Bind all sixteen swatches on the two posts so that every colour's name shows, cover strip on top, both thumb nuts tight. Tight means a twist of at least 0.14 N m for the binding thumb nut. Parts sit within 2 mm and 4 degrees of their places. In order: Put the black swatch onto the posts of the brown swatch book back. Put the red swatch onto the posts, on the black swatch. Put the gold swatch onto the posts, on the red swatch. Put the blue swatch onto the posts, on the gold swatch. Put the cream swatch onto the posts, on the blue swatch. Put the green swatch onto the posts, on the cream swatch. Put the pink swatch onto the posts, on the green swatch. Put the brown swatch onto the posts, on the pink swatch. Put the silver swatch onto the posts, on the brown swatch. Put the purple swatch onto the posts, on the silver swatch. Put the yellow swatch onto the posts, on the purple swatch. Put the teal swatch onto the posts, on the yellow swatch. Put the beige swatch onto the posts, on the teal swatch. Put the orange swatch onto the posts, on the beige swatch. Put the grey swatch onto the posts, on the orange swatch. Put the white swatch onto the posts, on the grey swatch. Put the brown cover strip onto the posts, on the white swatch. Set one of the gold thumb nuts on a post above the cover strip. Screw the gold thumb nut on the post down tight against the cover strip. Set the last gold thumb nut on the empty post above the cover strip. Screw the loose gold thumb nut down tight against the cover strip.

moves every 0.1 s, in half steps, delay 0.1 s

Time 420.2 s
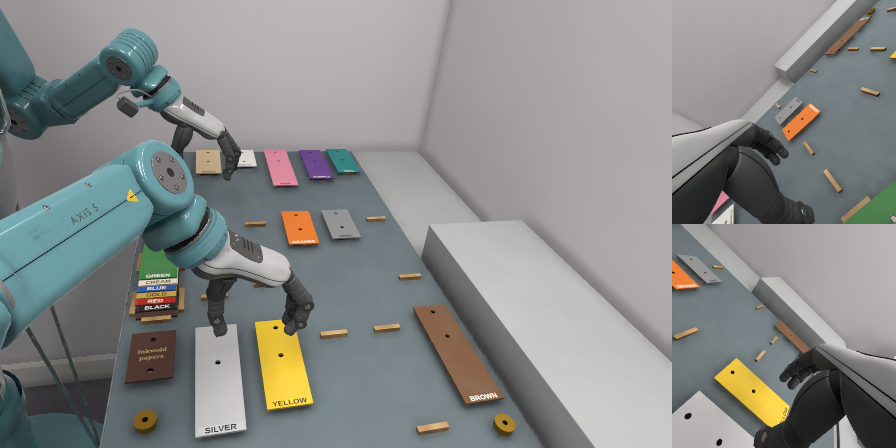C532 R484600355500600500597500525065t515507624i521587625m504587625e440542278 L449598448499600501403500475065t515493625i521413625m504413625e364581465

L545502604
L545502604
L546500602
L546500602498500499500
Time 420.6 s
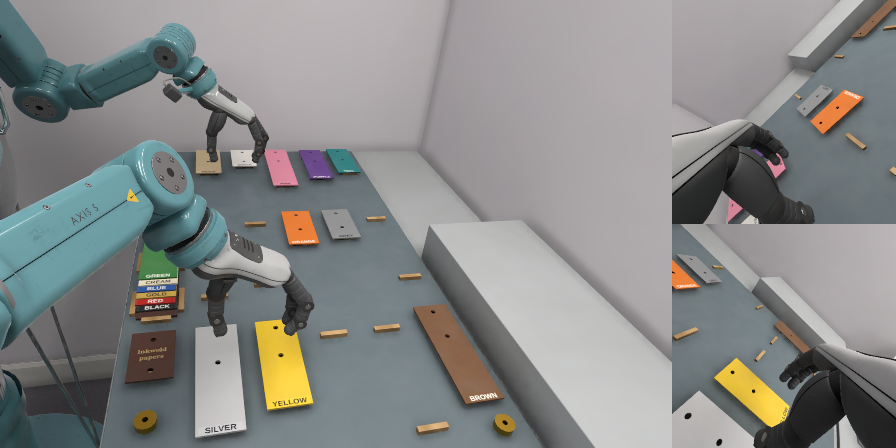C532 R484600355500600500597500525065t515507624i521587625m504587625e440542278 L458598470499600501403500475065t515493625i521413625m504413625e368576474

L546502602
L546504602
L544514597
L538526588501500498500
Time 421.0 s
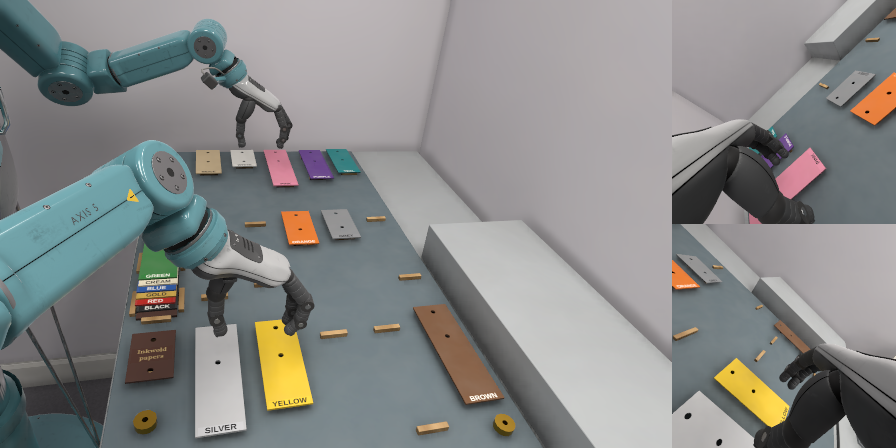C532 R484600355500600500597500525065t515507624i521587625m504587625e440542278 L468598492499600500403499476065t515493625i521413625m504413625e376569482

L529542567
L519552544
L510548519
L504534506
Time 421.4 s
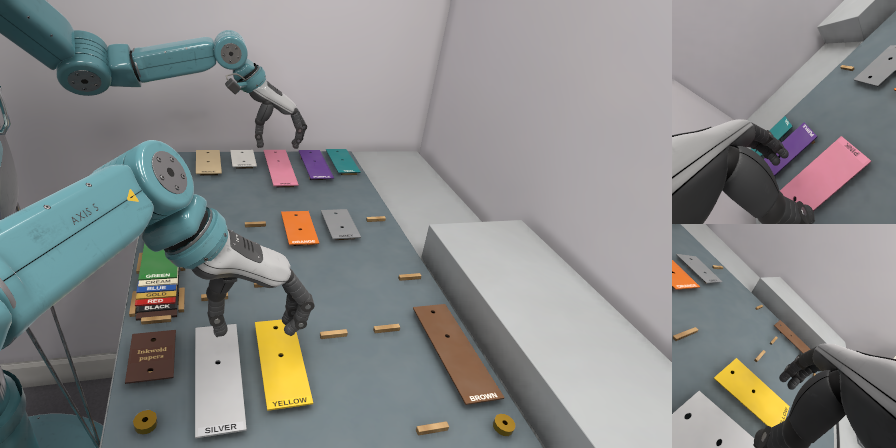C532 R484600355500600500597500525065t515507624i521587625m504587625e440542278 L475606507499600499403499475065t515493625i521413625m504413625e383565484

L500520500
hold
hold
hold
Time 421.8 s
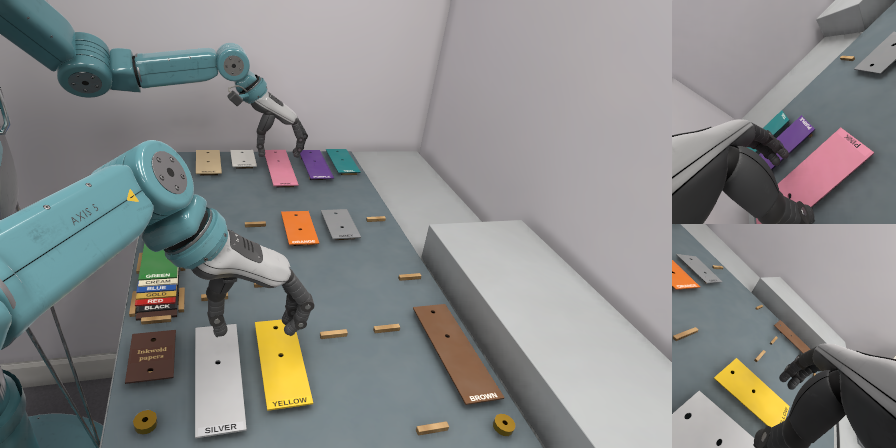C532 R484600355500600500597500525065t515507624i521587625m504587625e440542278 L475611508500600500403500476065t515493625i521413625m504413625e383566483

L501512498
L501524498
L501530498
L501530498
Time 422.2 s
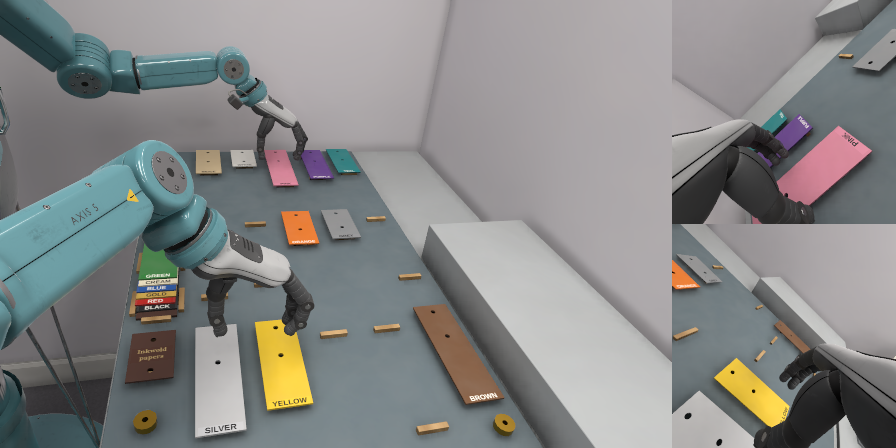C532 R484600355500600500597500525065t515507624i521587625m504587625e440542278 L476614507500600500403500476065t515493625i521413625m504413625e383566482

L501528498
L500522500
L500512500
L500504500
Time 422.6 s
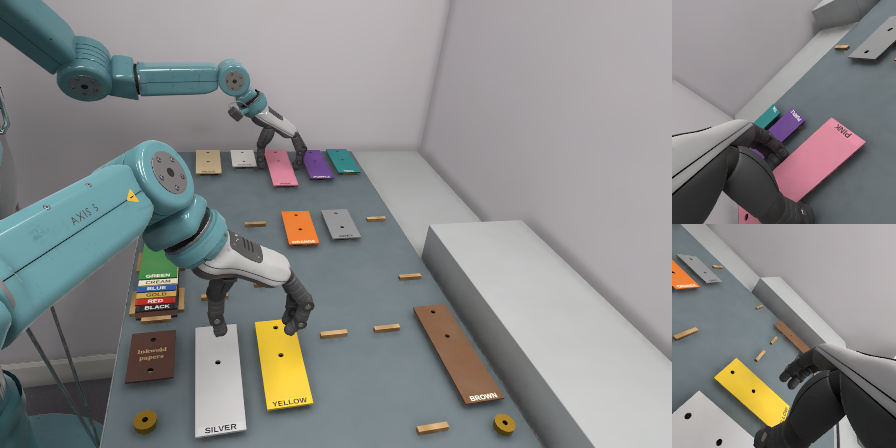C532 R484600355500600500597500525065t515507624i521587625m504587625e440542278 L476619507500600500403500476065t515493625i521413625m504413625e384567481

hold
Lt500499499i500502500m500501500
Lt499503499i500506500m500504500
Lt501493500m500503501
Lt501491500i500506500m500504500
Li500506499m500504500
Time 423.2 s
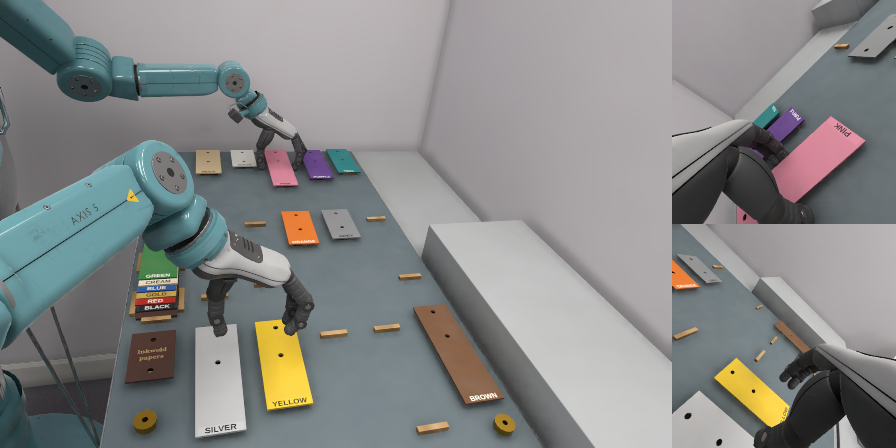C532 R484601355500600500597500525065t515507624i521587625m504587625e440542278 L476620507500600500403500476061t515493624i521417625m504415625e384567481

Lt501494500i500505500
Lt501492500
Li500503500m500502500
Lt501492500i500504500m500502500
Lt501492500m500503500
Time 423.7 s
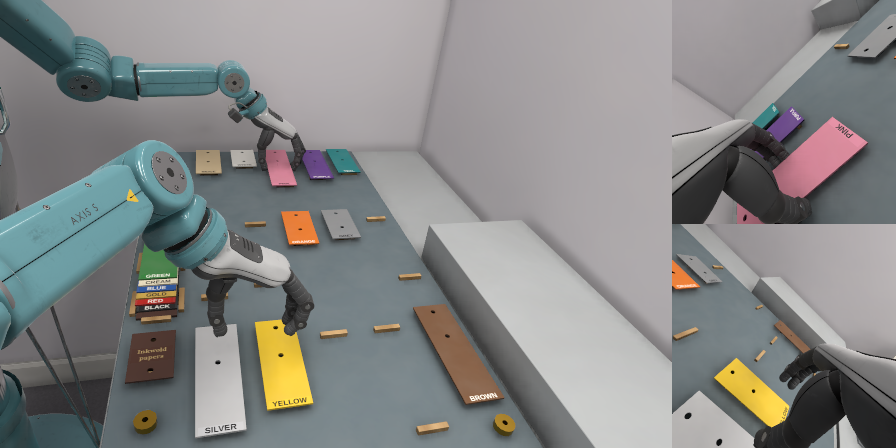C532 R484600355500600500597500525065t515507624i521587625m504587625e440542278 L476620507500600500403500476052t516486625i522419626m504419625e384567481

Lt501491500
Lt500492500
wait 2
L500486500
L501468498
L497446490
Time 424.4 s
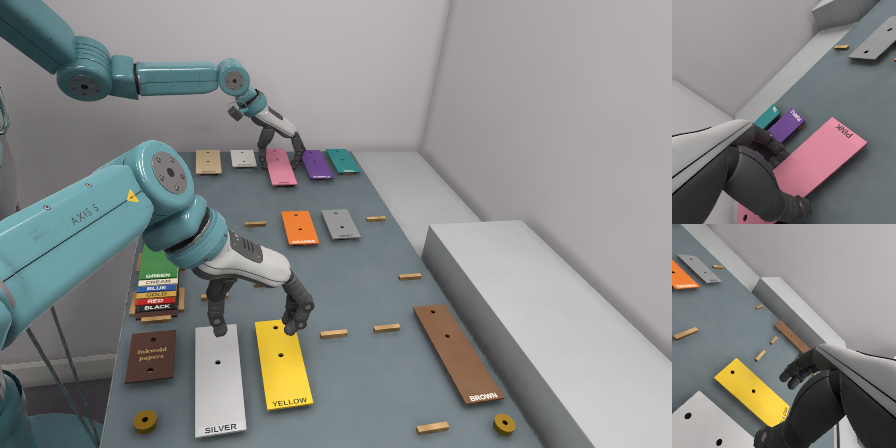C532 R484601355500600500597500525065t515507624i521587625m504587625e440542278 L476618507500600500403500476052t516486625i522419626m504419625e384567481

R498500499 L488436476
L476444447
L464458421
L457476406
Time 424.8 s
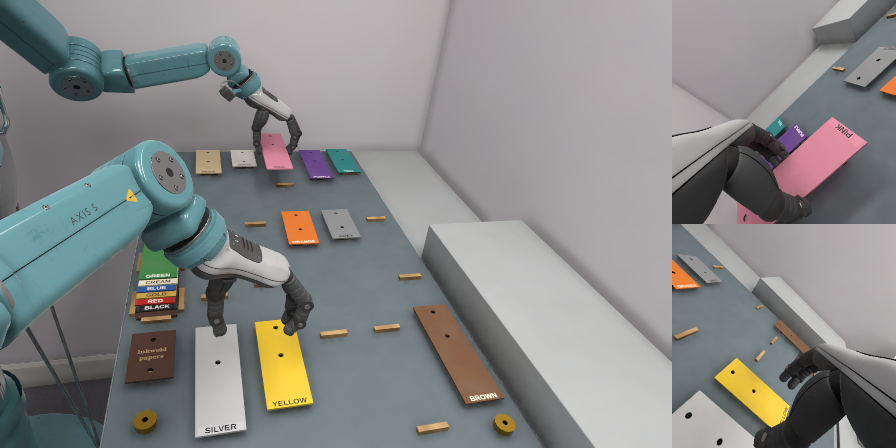C532 R483601355500600500597500525065t515507624i521587625m504587625e440542278 L472606499500600500403500475052t516486625i522419626m504419625e379568482

L455488401
L454494398
L454496398
L452496397
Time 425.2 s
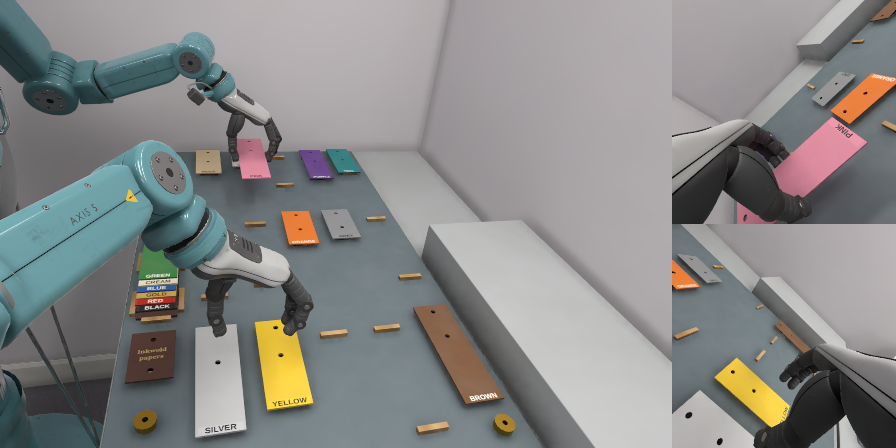C532 R483601355500600500597500525065t515507624i521587625m504587625e440542278 L462603478500600500403500475052t516486625i522419626m504419625e370574477

L452496397
L454494398
L456494399
L454494398
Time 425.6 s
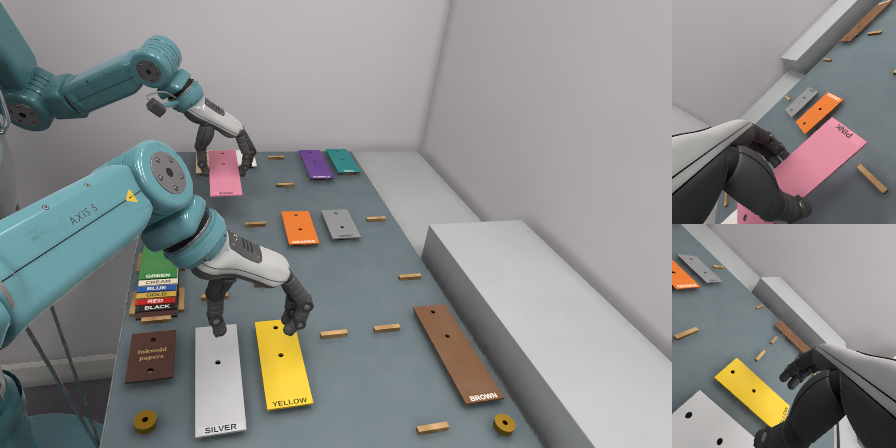C532 R483601355500600500597500525065t515507624i521587625m504587625e440542278 L452602456500600500403500475052t516486625i522419626m504419625e363579469

L454494398
L455494401
L456496403
L461496414
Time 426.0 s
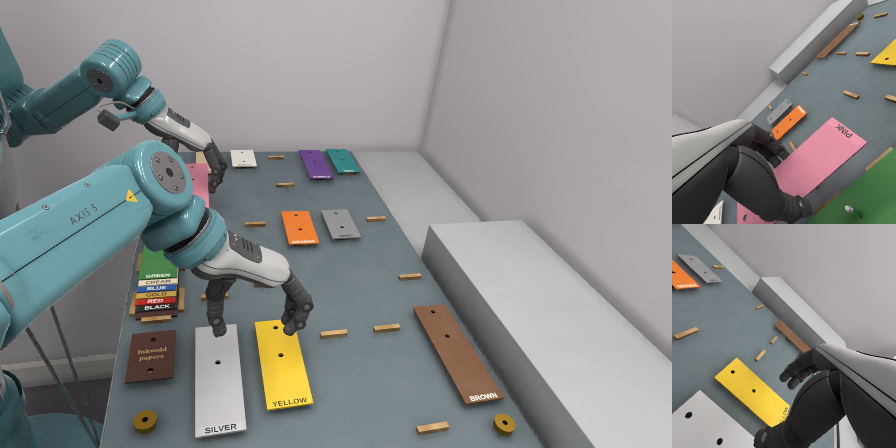C532 R483601355500600500597500525065t515507624i521587625m504587625e440542278 L442600435500600500403500475052t516486625i522419626m504419625e359584457

L468496429e498506473
L476504447e503500499
L484512464e499500502
L491520479e492500499
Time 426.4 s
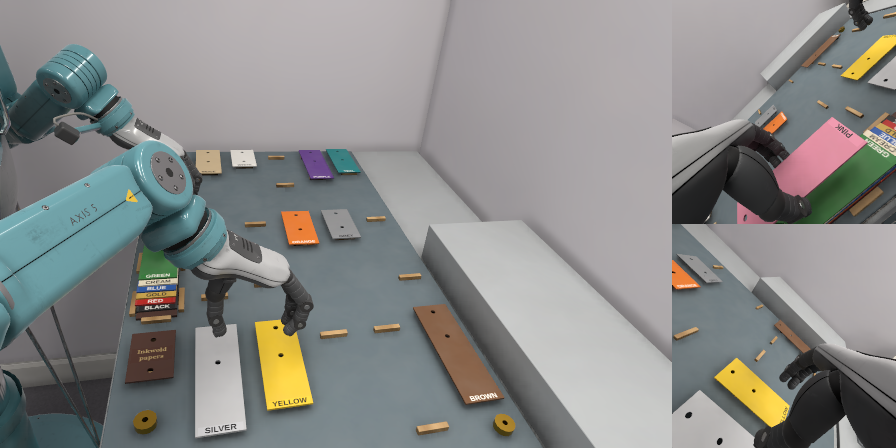C532 R483600355500600500597500525065t515507624i521587625m504587625e440542278 L436600421500600500403500475052t516486625i522419626m504419625e358585451

L494522489e487500499
L497514497e491500501
Le497500501
hold
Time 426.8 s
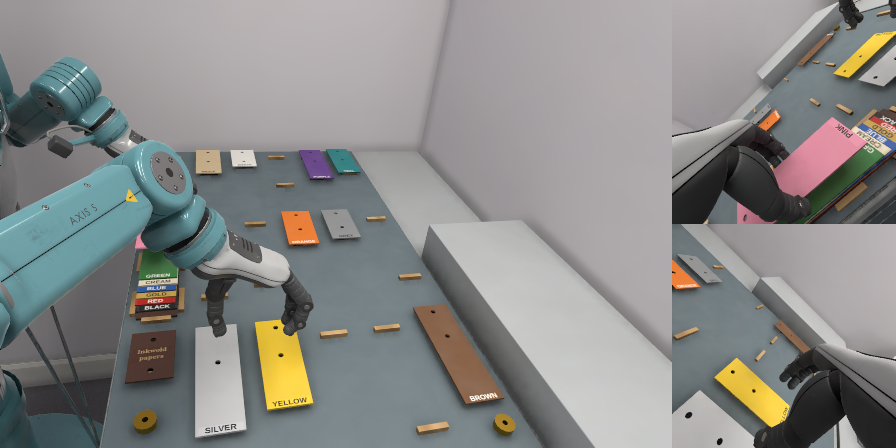C532 R483601355500600500597500525065t515507624i521587625m504587625e440542278 L435604419500600500403500475052t516486625i522419626m504419625e356585451

hold
L500502500
L502504501497498501500
L502506501
L500504500500500500500
L500504500
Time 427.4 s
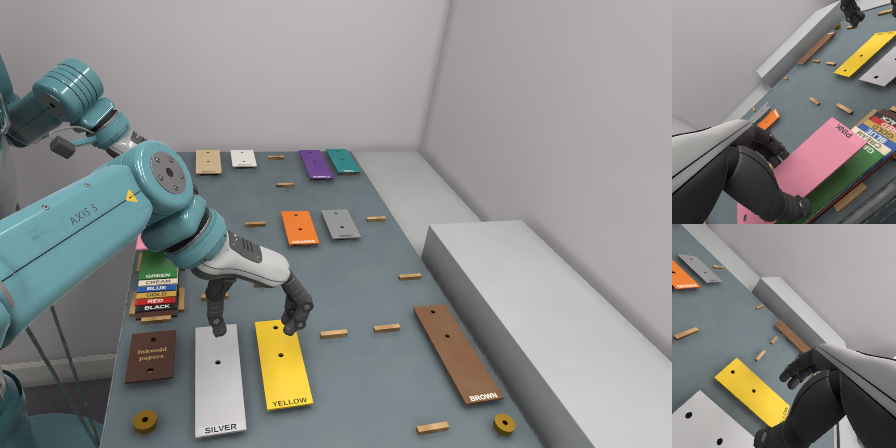C532 R483601355500600500597500525065t515507624i521587625m504587625e440542278 L435605419499600499403499475052t516486625i522419626m504419625e356585451

L500506500
L500506500
L500504500
L500504500
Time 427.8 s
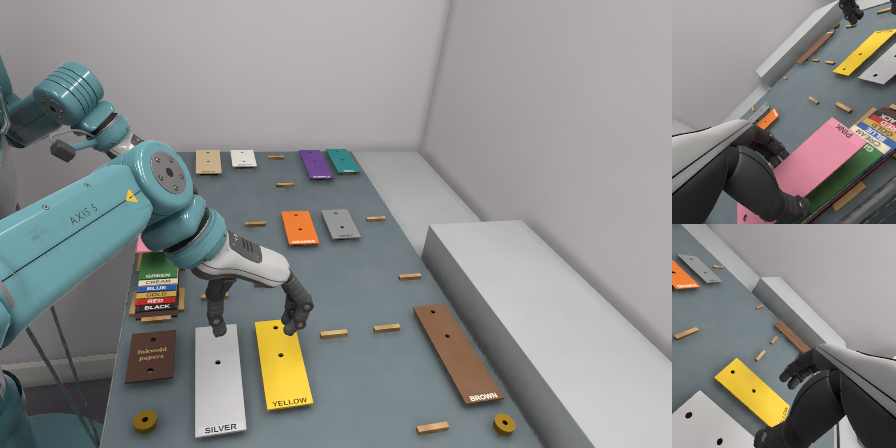C532 R483601355500600500597500525065t515507624i521587625m504587625e440542278 L435606419500600499403499475052t516486625i522419626m504419625e355585451

L499504502
hold
hold
hold
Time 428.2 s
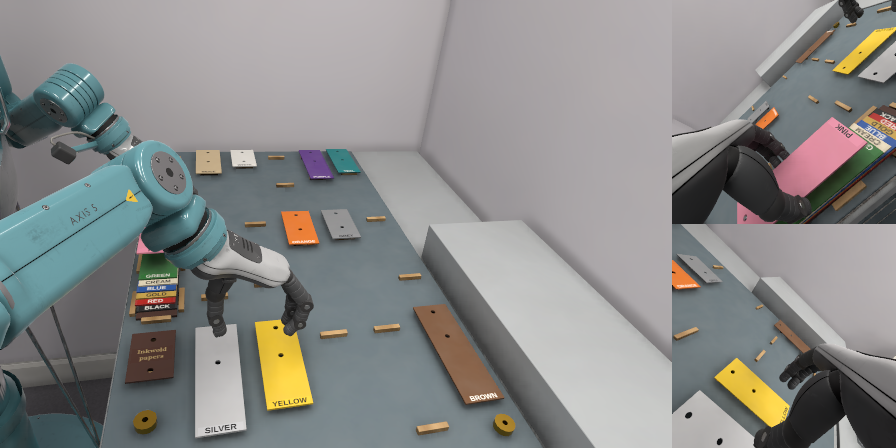C532 R483601355500600500597500525065t515507624i521587625m504587625e440542278 L435606419499600499403499475052t516486625i522419626m504419625e355585451

L501506498
L501512498
L500514500
L500514500
L500514500
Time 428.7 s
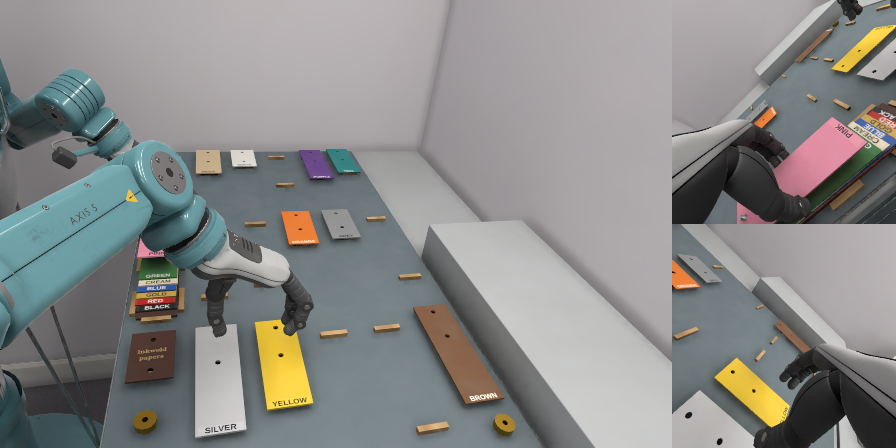C532 R483601355500600500597500525065t515507624i521587625m504587625e440542278 L435608419499600499403499475052t516486625i522419626m504419625e354585451

L500514500
hold
hold
hold
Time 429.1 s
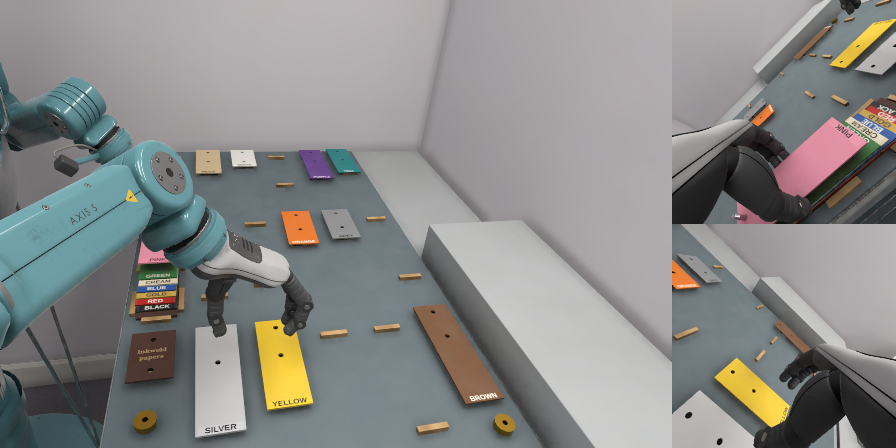C532 R483601355500600500597500525065t515507624i521587625m504587625e440542278 L435611419499600500403499475052t516486625i522419626m504419625e353585452

L498506499
L498512499
L500516500
L500516500
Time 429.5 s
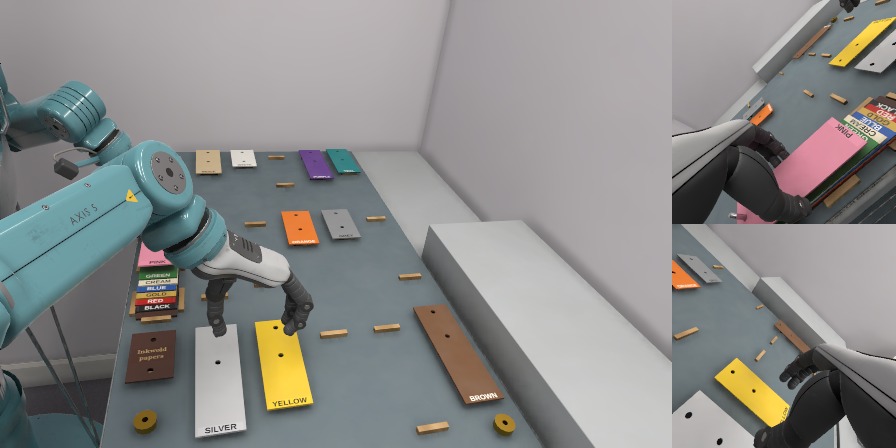C532 R483601355500600500597500525065t515507624i521587625m504587625e440542278 L435613419500600499403499475052t516486625i522419626m504419625e353585452

L500514500
L500512500
L500508500
hold
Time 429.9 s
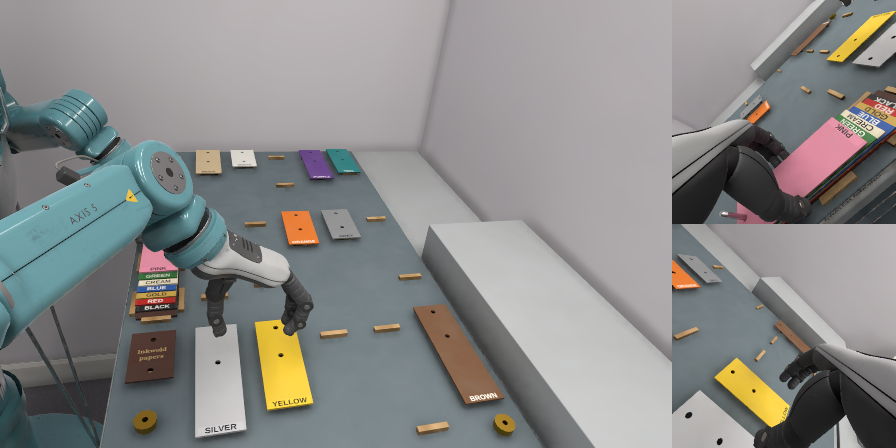C532 R483601355500600500597500525065t515507624i521587625m504587625e440542278 L435616419499600499403499475052t516486625i522419626m504419625e352585452

hold
R516504504t500497500i500503500m500503500 Lt500498499i500503500m500502500
R533506509t500492500i500508500m500508500 Lt500499500i500501500m500501500
R552506514t500487500i500513500m500513500 Lt500501500i500499500m500499500
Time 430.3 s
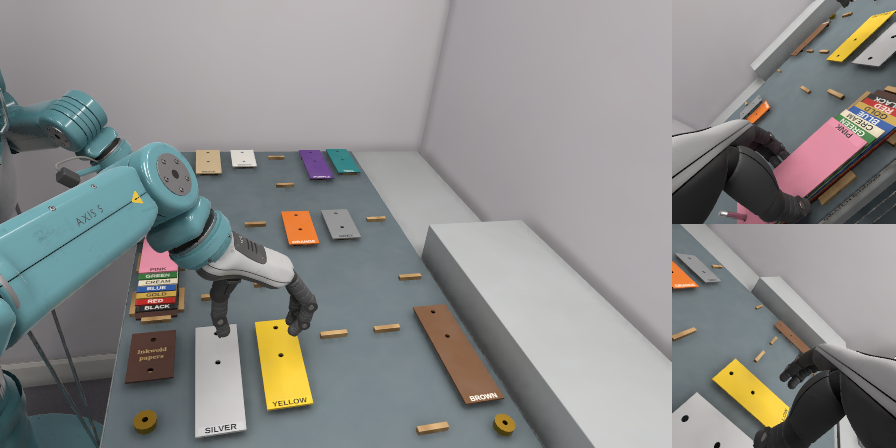C532 R486601355500600500597500525069t515505625i521589625m504589625e440542279 L435616418500600499403499475053t516487625i522419626m504419626e352585452

R567506516t500484498i500512500m500516500 Li500498500m500498500
R583510520i500508499 Lt500501500i500498500m500498500
R596512525i500505499e534498556 Lt500502500i500497500m500497500
R604512526t500498500e536496566 Lt500506500i500495500m500495500
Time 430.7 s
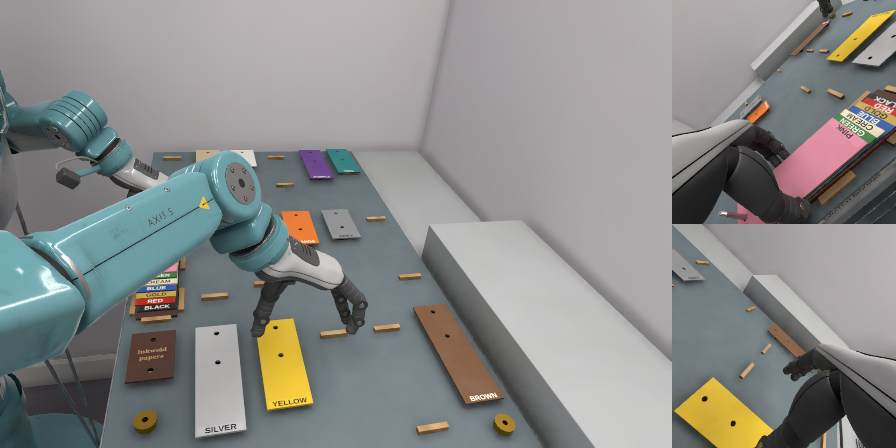C532 R501603359499600500597501525096t515489623i521603625m504606625e445543286 L435616418499600499403499475056t516488625i522417626m504417626e352585452

R605512524e533498573 L500498500i500497500m500497500
R600514524e531498579 L500484500
R596512523 L501468503t499501499
R583510520 L503452508
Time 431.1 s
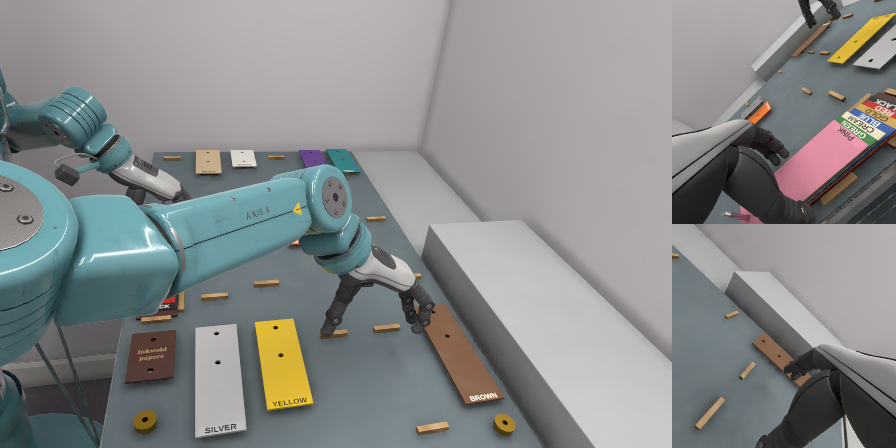C532 R523606364499600500597501525096t515488623i521606624m504606625e452542302 L435613419500600499403500475065t516493625i522413626m504413626e352585452

R569508516 L508442518e527498508
R549506511 L516442541e534496524
R533504509 L526450566
R517504505 L534470584
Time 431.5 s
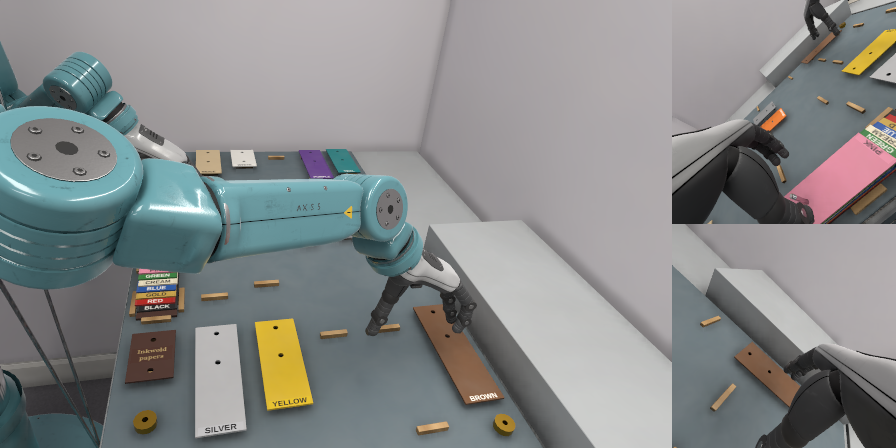C532 R536608367499600501597501525096t515488623i521606624m504606625e456541318 L437602425500600499403500475065t515493624i522414626m504413626e357584454

L536488594
L537498598
L538500599
L538500599
